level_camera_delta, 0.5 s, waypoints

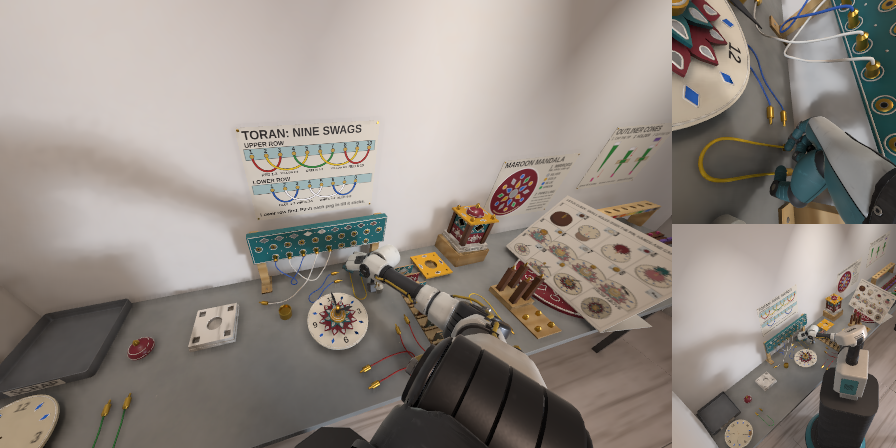R 86 691 625, 13 92 37, -93 -2 37, 13, tips 18 27 106, 17 67 108, 7 43 75, -10 40 66, -21 39 60. Base. Head -45 35. Camera 717, 0 58 82, 100 0 0

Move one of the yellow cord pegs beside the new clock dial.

R472522541505505496501t500500500i500500500m500500500l500500500 B500500500
